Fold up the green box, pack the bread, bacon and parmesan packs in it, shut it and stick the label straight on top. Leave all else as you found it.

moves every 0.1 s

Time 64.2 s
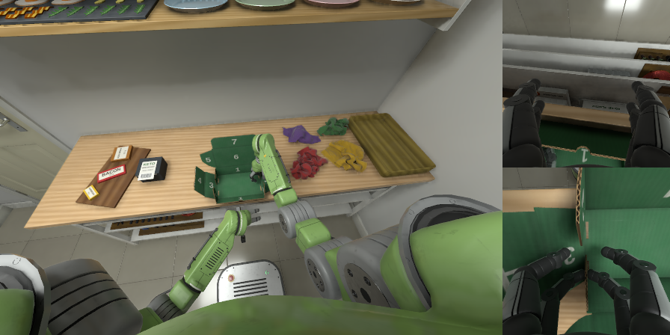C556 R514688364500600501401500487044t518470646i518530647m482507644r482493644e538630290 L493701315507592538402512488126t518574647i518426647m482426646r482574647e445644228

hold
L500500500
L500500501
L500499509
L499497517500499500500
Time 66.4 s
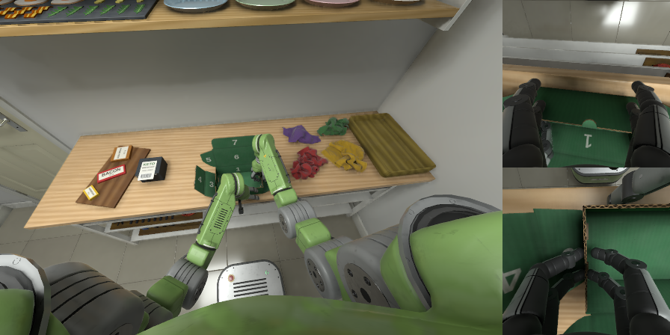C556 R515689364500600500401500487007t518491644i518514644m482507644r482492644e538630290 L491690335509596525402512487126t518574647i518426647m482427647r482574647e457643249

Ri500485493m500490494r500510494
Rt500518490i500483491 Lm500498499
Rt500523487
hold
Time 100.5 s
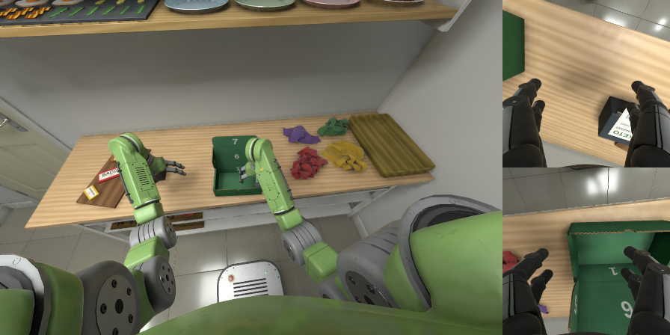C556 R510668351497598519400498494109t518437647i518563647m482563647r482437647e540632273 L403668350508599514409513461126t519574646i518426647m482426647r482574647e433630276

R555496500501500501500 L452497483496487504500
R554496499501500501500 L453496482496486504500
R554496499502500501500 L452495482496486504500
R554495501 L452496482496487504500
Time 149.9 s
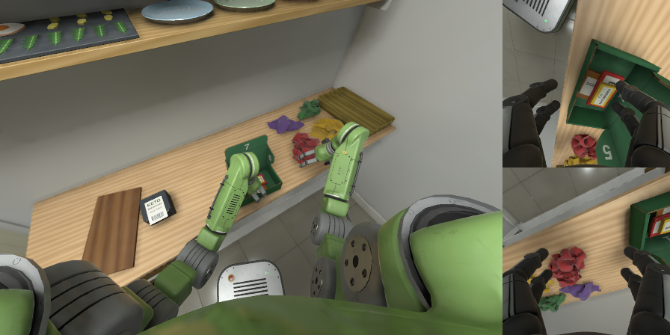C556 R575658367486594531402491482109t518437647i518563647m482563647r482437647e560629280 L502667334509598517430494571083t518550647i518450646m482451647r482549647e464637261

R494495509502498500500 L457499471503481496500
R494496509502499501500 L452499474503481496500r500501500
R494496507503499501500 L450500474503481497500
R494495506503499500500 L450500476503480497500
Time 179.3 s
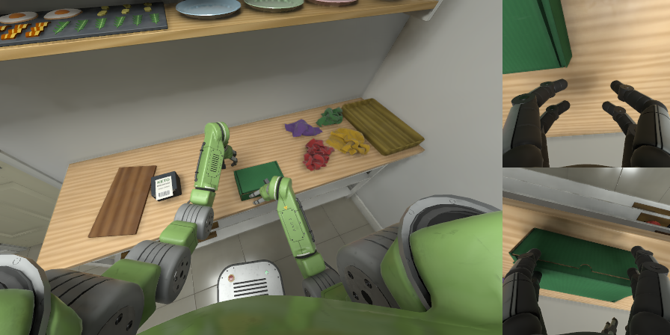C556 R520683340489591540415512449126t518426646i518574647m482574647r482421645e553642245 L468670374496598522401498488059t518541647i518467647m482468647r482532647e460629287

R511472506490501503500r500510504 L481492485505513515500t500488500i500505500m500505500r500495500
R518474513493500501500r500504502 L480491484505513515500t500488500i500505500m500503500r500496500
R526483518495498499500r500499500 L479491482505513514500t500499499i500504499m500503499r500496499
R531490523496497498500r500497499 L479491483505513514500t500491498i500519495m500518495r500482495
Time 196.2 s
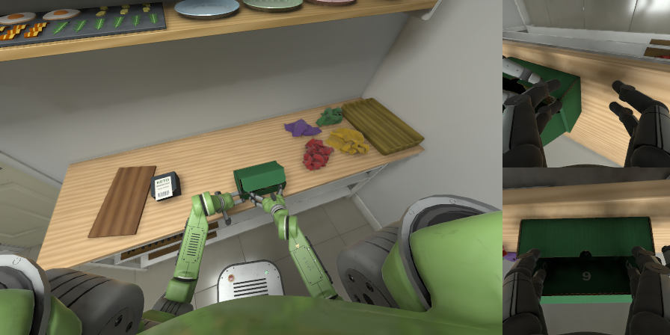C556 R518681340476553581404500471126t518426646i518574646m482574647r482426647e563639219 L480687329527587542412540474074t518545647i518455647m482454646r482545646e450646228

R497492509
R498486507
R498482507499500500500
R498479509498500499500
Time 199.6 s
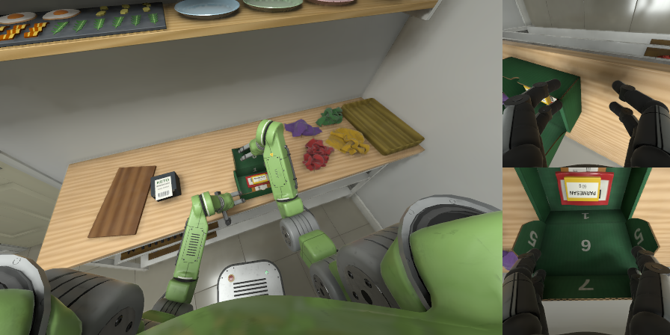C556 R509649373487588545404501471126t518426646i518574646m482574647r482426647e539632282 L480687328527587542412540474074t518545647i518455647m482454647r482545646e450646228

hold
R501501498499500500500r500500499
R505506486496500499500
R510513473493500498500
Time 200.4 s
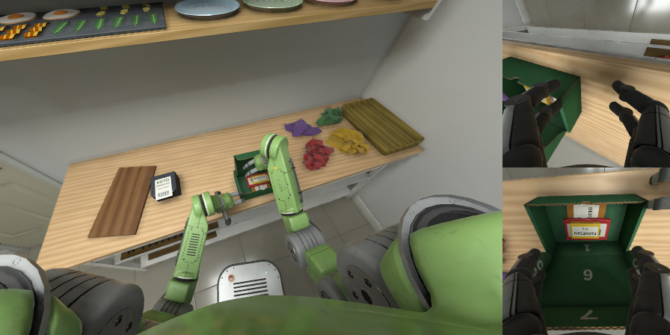C556 R515660357491594532404501471126t518426646i518574646m482574647r482426646e542635272 L480687329527587542412540474074t518545647i518455647m482454647r482545646e450646228

R508535479491500497500 Lm500509500
R508534480492500498500
R505522487495500499500
hold
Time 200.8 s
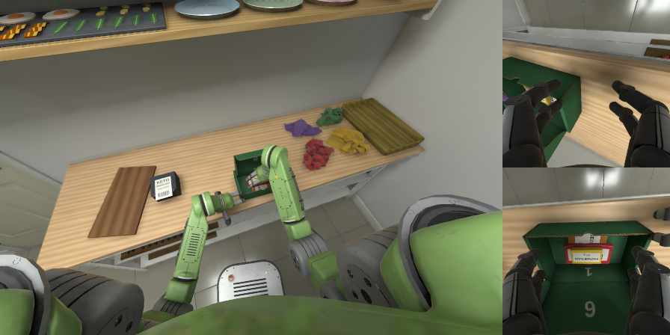C556 R517671350493597524404500471126t518426646i518574646m482574647r482426646e544638267 L480687329527587542412540474074t518545647i518455647m482455646r482545646e450646228

hold
Lm500509501
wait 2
Rt500507501i500497500m500504498r500496499
hold
Rt500505500i500496500
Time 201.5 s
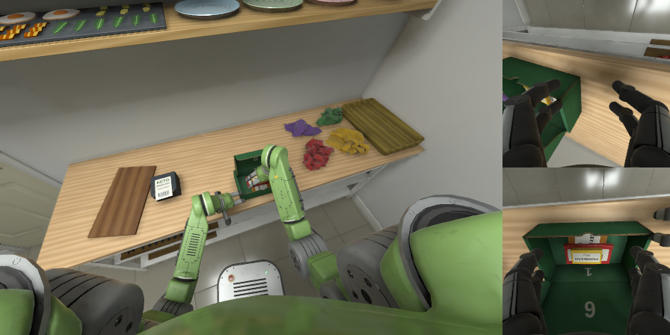C556 R517671350493597524404500471124t518431647i518571647m482577646r482423645e544638267 L480687329527587542412540474074t518545647i518455647m482454646r482545646e450646228

Ri500496500
hold
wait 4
R497512506498500499500
R494523511497500499500
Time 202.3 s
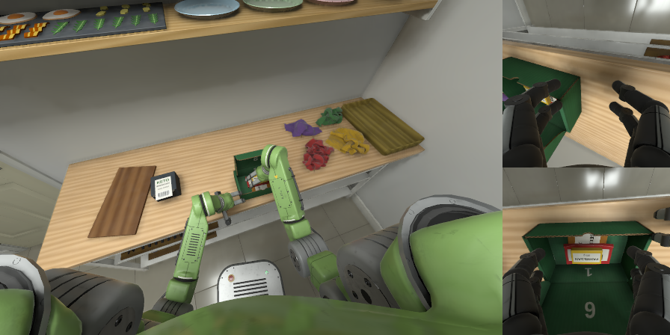C556 R517673350494597523404500471118t518433647i518567647m482578645r482422645e544638268 L480687329527587542412540474074t518545647i518455647m482454646r482545646e450646228

R493527512
R495525509499500500500
R497524506
R498523504
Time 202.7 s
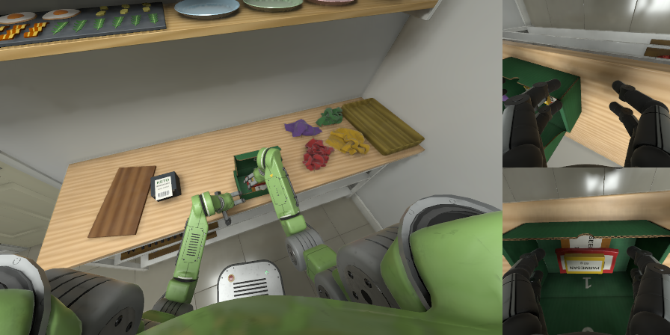C556 R515683354494598520404500471118t518433647i518567647m482578645r482422645e543639271 L480687328527587542412540474074t518545647i518455647m482454646r482545646e450646228

R499521503
R499519503
R500517503500500500500
R500515502
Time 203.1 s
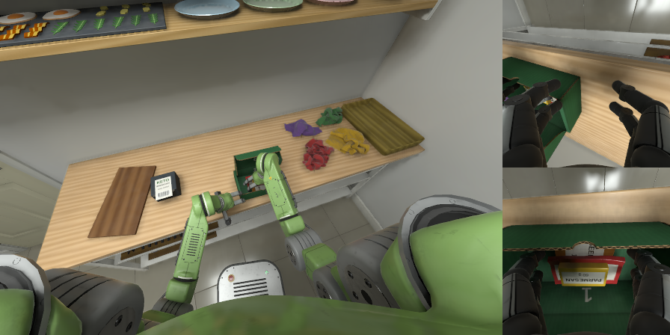C556 R514691355494598520404500471118t518433647i518567647m482578645r482422645e543641271 L480687329527587542412540474074t518545647i518455647m482454646r482545646e450646228

R500514502
R499512502 Lm500510501
R500508501
hold
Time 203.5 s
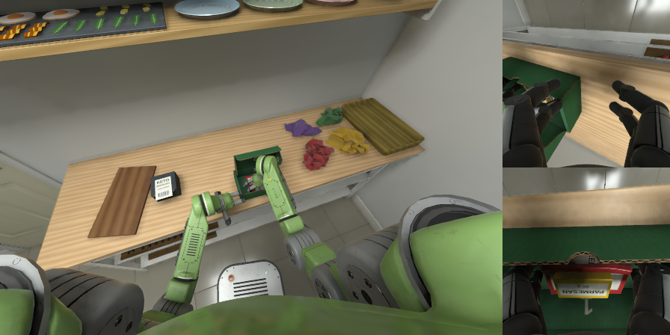C556 R514697356494598520404500471118t518433647i518567647m482578645r482422645e543641271 L480687328527587542412540474074t518545647i518455647m482454646r482545646e450646228

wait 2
Ri500497501
hold
Rt500499499
hold
Ri500499500
Rt500501501
Rt500502501
Ri500499500
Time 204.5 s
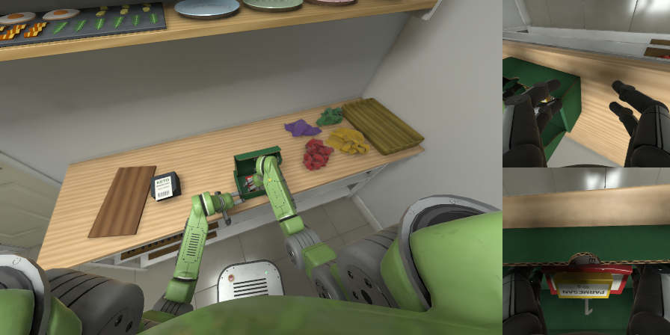C556 R514697356494598520404500471115t518433647i518564648m482578645r482422645e543641271 L480687329527587542412540474074t518545647i518455647m482454647r482545646e450646228

Rt500500499
hold
Rt500500499
Rt500502501i500499500
Rt500502501
Rt500502501
hold
Ri500499500
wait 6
Rt500502500i500498500
hold
Rt500502500
Rt500502500i500498500
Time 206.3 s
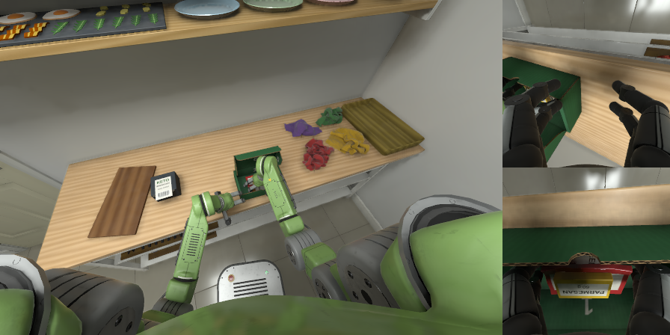C556 R514697356494598520404500471104t518439647i518559648m482578645r482422645e543641271 L480687329527587542412540474074t518545647i518455647m482454647r482545646e450646228

Rt500502500
Rt500502500i500498500
Ri500498500
Rt500502500i500498500
Ri500499500
Ri500499499
Rt500502499i500499499 L500506499
Rt500500499
Rt500499499i500499500
Rt500499499i500498500
Rt500502500
Rt500504500
Rt500506500i500498500
Rt500507501
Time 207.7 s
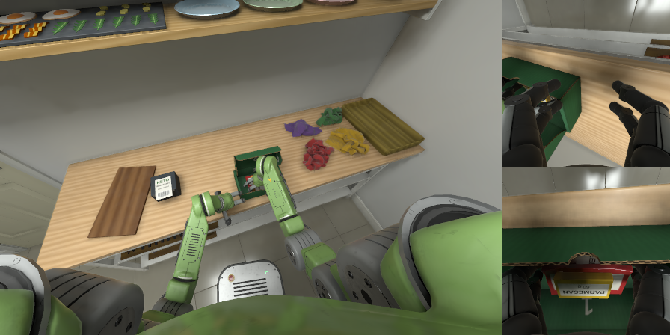C556 R514697356494598520404500471097t518443646i518557646m482578645r482422645e543641271 L480687328527587542412540474074t518545647i518455647m482455647r482545646e450646228

Rt500508501
Rt500508501i500494501
Ri500491501
Rt500507500 Lm500509500
Ri500490501
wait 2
Lm500509501
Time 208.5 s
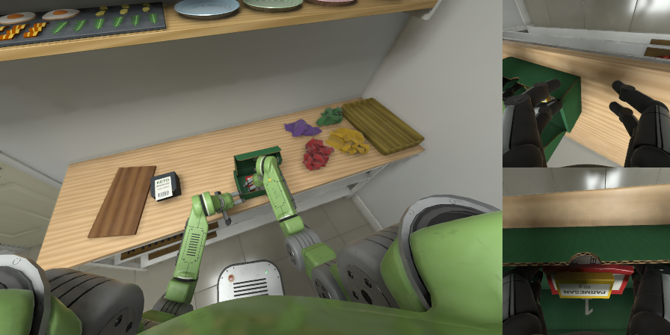C556 R514697356494598520404500471093t518447646i518555647m482578645r482422645e543641271 L480687328527587542412540474074t518545647i518455647m482454646r482545646e450646228

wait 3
R499500503
R498499506
R498499507
R498499507
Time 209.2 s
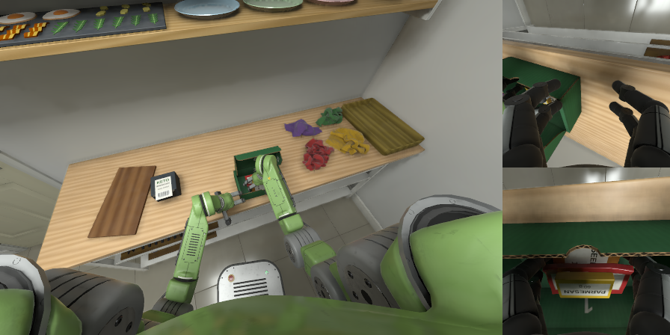C556 R513696358494598520404500471092t518447646i518555647m482578645r482422645e542641273 L480687328527587542412540474074t518545647i518455647m482454646r482545646e450646228

R499499506
R499499506
R499499504
hold
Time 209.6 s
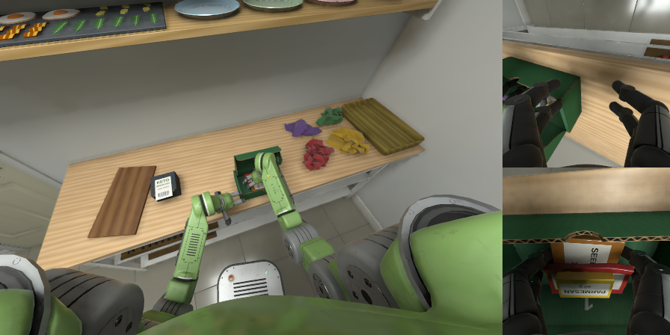C556 R513696360494598520404500471092t518447646i518555647m482578645r482422645e542640275 L480687328527587542412540474074t518545647i518455647m482454646r482545646e450646228

hold
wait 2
Rt500506502i500499501m500498500r500502500
Ri500496502
Rt500507502i500496502
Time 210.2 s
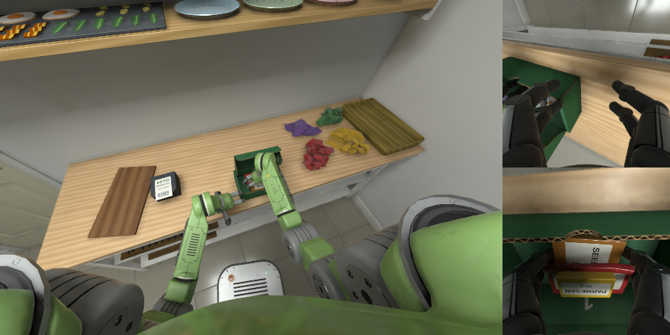C556 R513696360494598520404500471093t518448648i518557648m482576645r482424645e541640275 L480687328527587542412540474074t518545647i518455647m482454646r482545646e450646228

Rt500507502i500496502
Rt500507502
Rt500507502i500496502
Rt500505502i500497502m500500501
Lm500509501
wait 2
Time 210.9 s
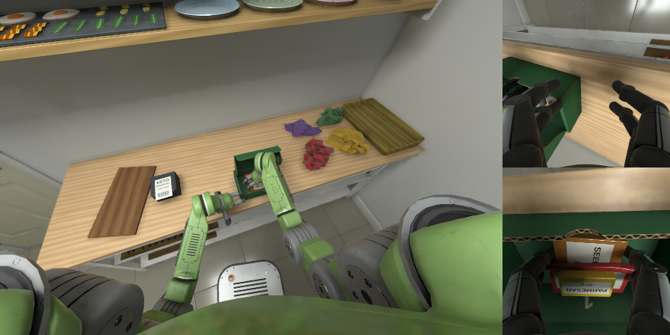C556 R513696360495598520404501471095t518449650i518560649m482577646r482424645e541640275 L480687329527587542412540474074t518545647i518455647m482454647r482545646e450646228

Rt500478495i500512497m500494501r500505501
Rt500472494i500517496m500497501r500502501
Rt500473493i500517496r500501501
Rt500492498i500506498
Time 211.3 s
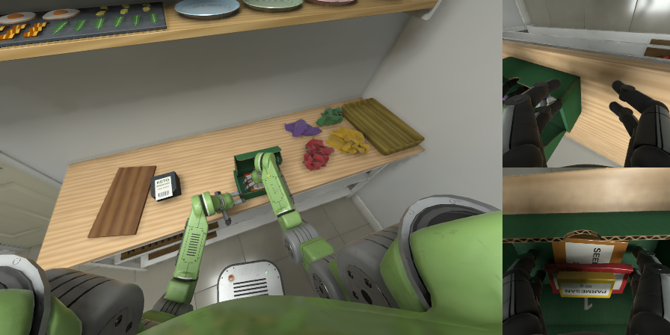C556 R513696360494598520404500471126t518422644i518576646m482575646r482426646e542640275 L480687328527587542412540474074t518545647i518455647m482454647r482545646e450646228

Rt500502501i500499500
hold
Ri500499501
Rt500501501 Lm500510501
hold
Rm500499500
R500498500
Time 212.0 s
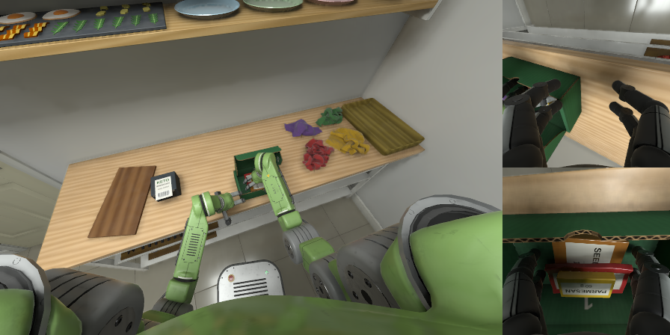C556 R513696360494598520404500471126t518426647i518574647m482574646r482426646e542640275 L480687328527587542412540474074t518545647i518455647m482454647r482545646e450646228

R500492498
R501486497
R501483496
R500480496
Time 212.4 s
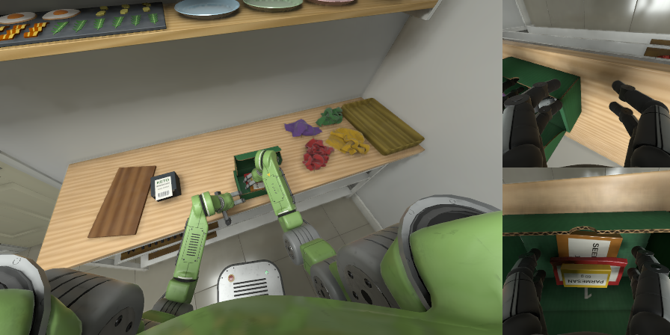C556 R513690359494598520404500471126t518426647i518574647m482574647r482426646e542640274 L480687328527587542412540474074t518545647i518455647m482454647r482545646e450646228

R501474493
R502466490
R503461488501500500500
R503458487
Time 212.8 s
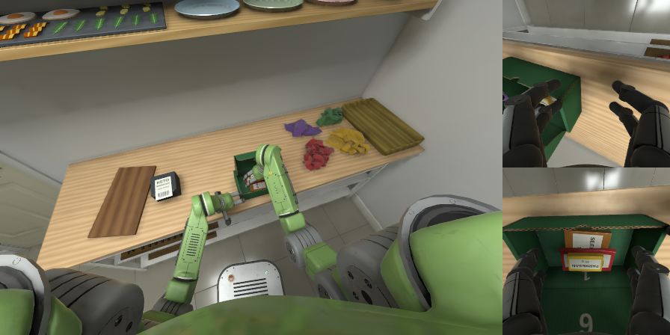C556 R514676355494597522404501471126t518426647i518574647m482574647r482426646e542638272 L480687328527587542412540474074t518545647i518455647m482454647r482545646e450646228

R502456488501500500500
R501455489
R501455491
R500455493500500501500
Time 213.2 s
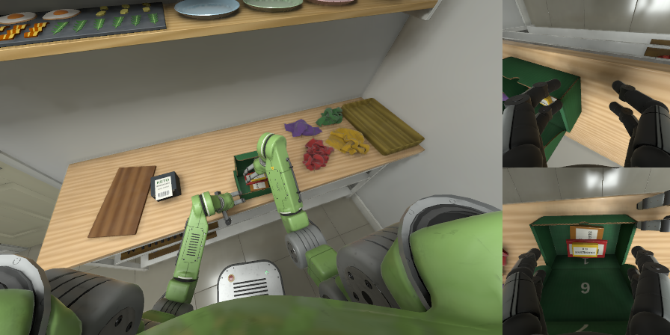C556 R514657350494597523404501471126t518426647i518574647m482574647r482426646e542633272 L480687329527587542412540474074t518545647i518455647m482454647r482545646e450646228

R500455493
R500458493
R500473496 Lm500509500
R500489499
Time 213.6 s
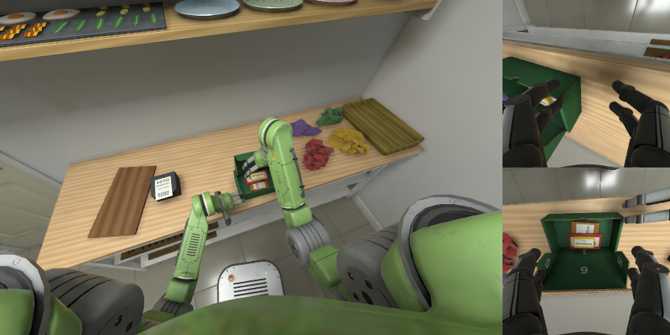C556 R514643348493597523404500471126t518426647i518574647m482574647r482426646e541625274 L480687329527587542412540474074t518545647i518455647m482454647r482545646e450646228

R501499500
R501501500500500500500
hold
hold
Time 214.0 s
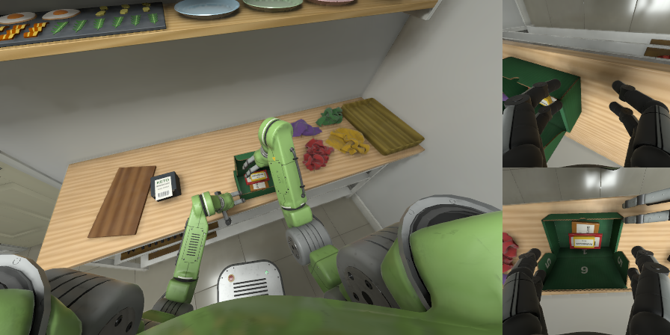C556 R514643348493597523404500471126t518426647i518574647m482574647r482426646e541625273 L480687328527587542412540474074t518545647i518455647m482454646r482545646e450646228

R498488510506500501500
R495476520511500503500e498495506 Le500501503
R492474527511499503500e496491511
R491481529509499503500
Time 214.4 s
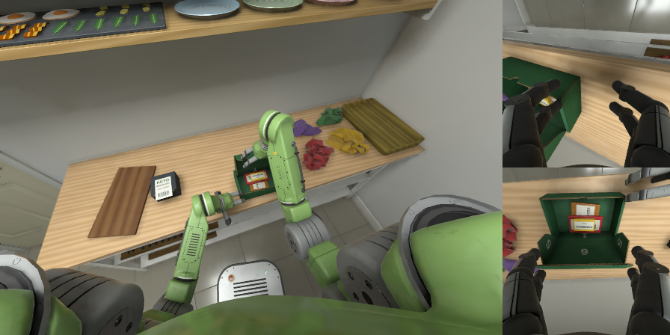C556 R512635357490593535404501470126t518426647i518574647m482574647r482426646e540623276 L480687329527587542412540474074t518545647i518455647m482454646r482545646e450646228

R490489534
R490496537503500501500
R489503538501499500500 Lm500510501
R489508536
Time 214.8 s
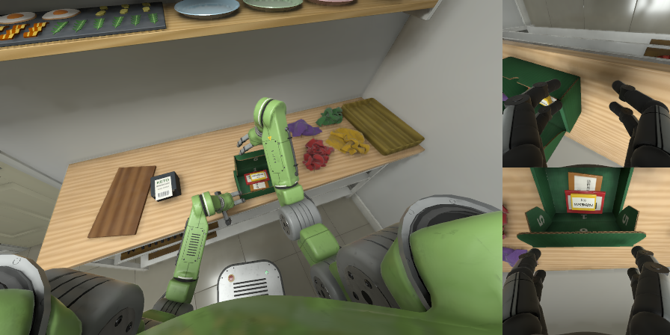C556 R508634370489592538405500470126t518426647i518574647m482574647r482426646e537621287 L480687328527587542412540474074t518545647i518455647m482454646r482545646e450646228

R490514535499499500500
R491519531498499500500
R494523521498499499500
R497525511498499499500
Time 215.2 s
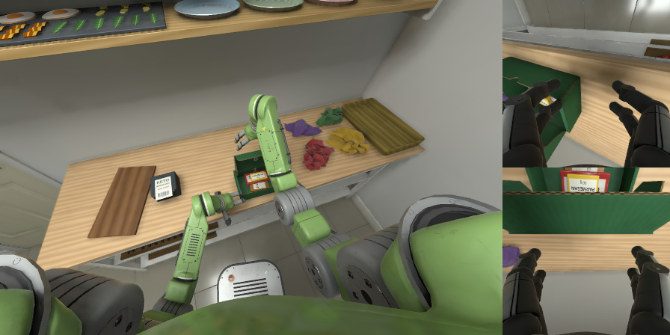C556 R504642383489593534405501469126t518426647i518574647m482574647r482426646e534619297 L480687328527587542412540474074t518545647i518455647m482454646r482545646e450646227

R500525502498500499500
R502521496498500499500
R505515485497500499500
R508507475495500498500
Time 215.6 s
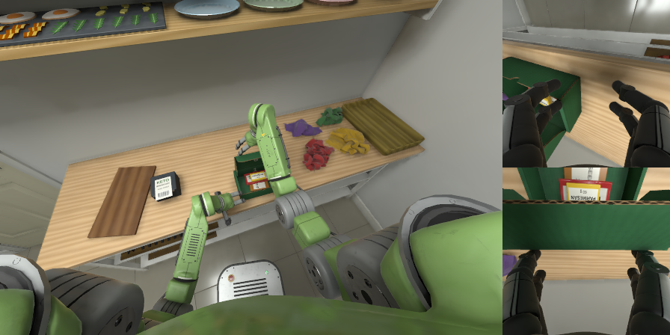C556 R506650379491595530405501468126t518426647i518574647m482574647r482426646e534622295 L480687328527587542412540474074t518545647i518455647m482454646r482545646e450646227

R510505467494500497500
R511508464494500497500
R511510463494501497500
R510511463495502497500
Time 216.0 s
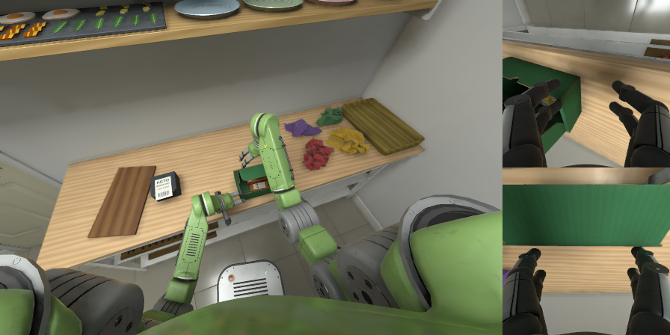C556 R510653365495597523405502469126t518426647i518574647m482574647r482426646e537625286 L480687328527587542412540474074t518545647i518455647m482454646r482545646e450646228

R509512465497502498500
R509513469498502498500
R508513475499501499500
R506514482501500500500
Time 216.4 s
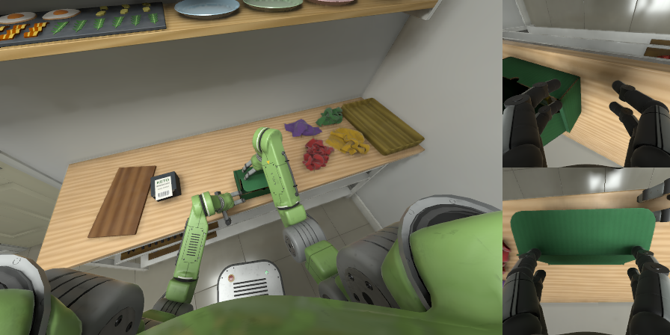C556 R513657354497598522404503472126t518426647i518574647m482574647r482426646e540629275 L480687329527587542412540474074t518545647i518455647m482454647r482545646e450646228

R504514486504500501500 Lm500511501
R503512489505500501500
R502508493504500501500
hold
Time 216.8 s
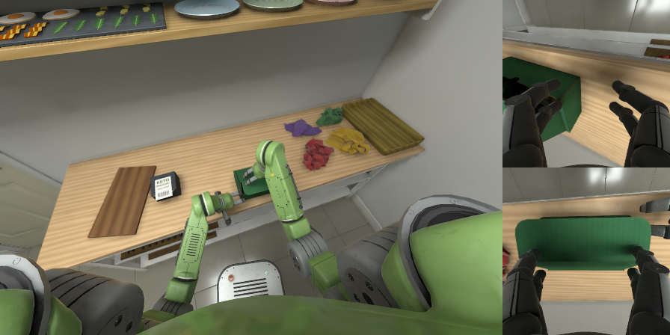C556 R514662349495596528404503472126t518426647i518575647m482574647r482426646e543634267 L480687329527587542412540474074t518545647i518455647m482455647r482545646e450646228

Ri500499500
hold
hold
hold
R501500498
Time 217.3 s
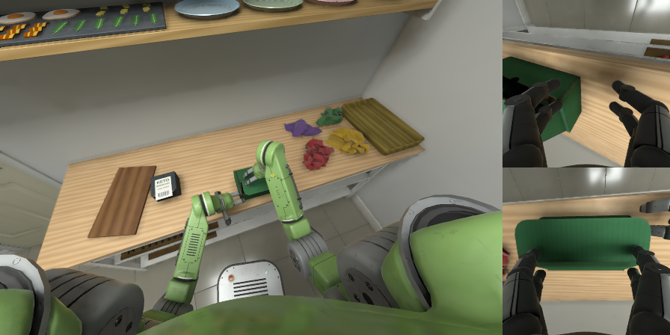C556 R514662349495596528404503472126t518426647i518575646m482574647r482426646e543634267 L480687329527587542412540474074t518545647i518455647m482455647r482545646e450646228

R502500497
R502502497504500501500
R501503498509500502500 Lm500510500
R500504499512500503500i500498501
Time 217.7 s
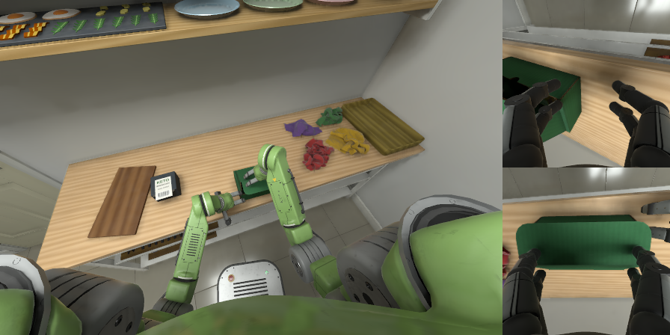C556 R515663348494594533404503472126t518426647i518575646m482574647r482426646e545636263 L480687328527587542412540474074t518545647i518455647m482455647r482545646e450646228

R500503499513500504500
R500503500513500504500
R501504500513500504500
R500505501513500503500
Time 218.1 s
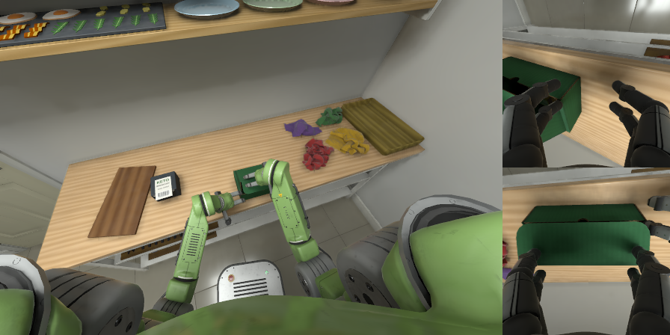C556 R515663348488586549404503472126t518426647i518575646m482574647r482426646e549640253 L480687329527587542412540474074t518545647i518455647m482455647r482545646e450646228

R500505501513501503500
R499505502513501503500i500497501
R499505503513501504500
R499506504511500503500
